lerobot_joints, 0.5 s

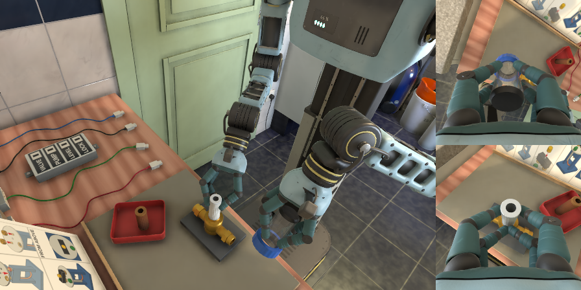R joints -7 0 -31 102 -5 -48 88, 469 15 120, 66 36 -66, 52 -85 5, 19, tips 20 -15 130, 19 20 131, -19 5 126, -19 -5 126. L joints 16 31 -27 120 26 -95 151, 478 181 222, 42 -6 -90, 36 -91 23, 15, tips 19 15 131, 19 -17 130, -19 -19 130, -19 17 130. Torso joints 844. Base. Camera 763 298 688, -51 -52 -68, -75 66 7
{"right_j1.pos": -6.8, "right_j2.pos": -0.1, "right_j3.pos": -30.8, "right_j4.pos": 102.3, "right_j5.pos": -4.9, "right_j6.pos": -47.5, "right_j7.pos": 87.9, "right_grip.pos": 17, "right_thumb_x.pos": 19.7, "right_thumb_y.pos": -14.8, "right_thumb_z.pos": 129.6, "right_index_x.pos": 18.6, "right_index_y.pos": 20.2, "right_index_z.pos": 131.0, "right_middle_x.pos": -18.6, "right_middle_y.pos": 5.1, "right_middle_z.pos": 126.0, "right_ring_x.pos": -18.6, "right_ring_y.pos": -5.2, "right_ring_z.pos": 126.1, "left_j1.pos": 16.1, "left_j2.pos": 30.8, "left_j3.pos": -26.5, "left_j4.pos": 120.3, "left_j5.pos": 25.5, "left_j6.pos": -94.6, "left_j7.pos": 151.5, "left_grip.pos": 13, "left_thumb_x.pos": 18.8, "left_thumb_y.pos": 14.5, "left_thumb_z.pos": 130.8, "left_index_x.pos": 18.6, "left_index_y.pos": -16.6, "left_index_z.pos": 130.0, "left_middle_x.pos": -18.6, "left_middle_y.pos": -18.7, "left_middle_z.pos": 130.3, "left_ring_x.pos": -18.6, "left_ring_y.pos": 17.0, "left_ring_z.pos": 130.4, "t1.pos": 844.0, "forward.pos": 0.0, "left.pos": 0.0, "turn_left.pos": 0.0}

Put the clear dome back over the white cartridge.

{"right_j1.pos": -6.7, "right_j2.pos": -0.3, "right_j3.pos": -30.8, "right_j4.pos": 101.5, "right_j5.pos": -4.9, "right_j6.pos": -48.3, "right_j7.pos": 87.9, "right_grip.pos": 44, "right_thumb_x.pos": 18.8, "right_thumb_y.pos": -32.3, "right_thumb_z.pos": 130.4, "right_index_x.pos": 18.6, "right_index_y.pos": 33.5, "right_index_z.pos": 130.8, "right_middle_x.pos": -18.6, "right_middle_y.pos": 27.2, "right_middle_z.pos": 130.1, "right_ring_x.pos": -18.6, "right_ring_y.pos": -26.7, "right_ring_z.pos": 130.2, "left_j1.pos": 16.0, "left_j2.pos": 30.9, "left_j3.pos": -26.4, "left_j4.pos": 120.7, "left_j5.pos": 25.6, "left_j6.pos": -94.8, "left_j7.pos": 151.6, "left_grip.pos": 0, "left_thumb_x.pos": 17.9, "left_thumb_y.pos": 5.6, "left_thumb_z.pos": 127.4, "left_index_x.pos": 21.6, "left_index_y.pos": -4.8, "left_index_z.pos": 125.2, "left_middle_x.pos": -15.6, "left_middle_y.pos": -3.9, "left_middle_z.pos": 124.7, "left_ring_x.pos": -15.6, "left_ring_y.pos": 4.1, "left_ring_z.pos": 125.4, "t1.pos": 843.7, "forward.pos": 0.0, "left.pos": 0.0, "turn_left.pos": 0.0}
